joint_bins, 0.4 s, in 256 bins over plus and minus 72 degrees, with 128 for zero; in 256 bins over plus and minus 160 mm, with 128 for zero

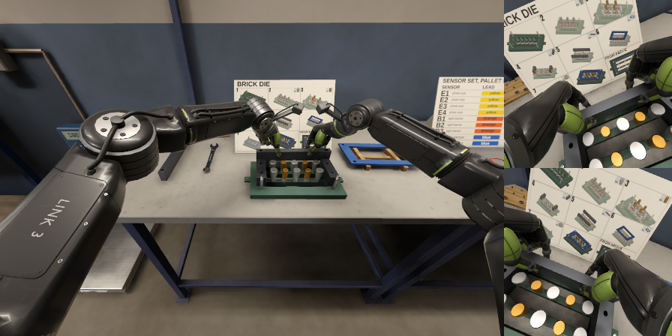R joints 89 42 -79 74 81 -59 39, 655 -205 87, 0 35 -94, 100 0 0, 7, tips 15 32 124, 15 62 125, 7 45 62, -10 43 56, -22 41 51. L joints 105 0 -110 55 90 -48 68, 655 -96 86, 0 -33 -94, -100 0 0, 6, tips 15 -32 124, 15 -62 125, 6 -45 63, -10 -43 56, -22 -42 51. Torso joints 310. Base. Camera 113 -2 441, 78 0 -62, 0 -100 0

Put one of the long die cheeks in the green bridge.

124 129 125 129 127 133 129 0 128 128 128 128 128 128 128 128 128 128 128 128 128 128 128 125 128 125 129 124 132 132 0 128 128 128 128 128 128 128 128 128 128 128 128 128 128 128 128 128 128 128
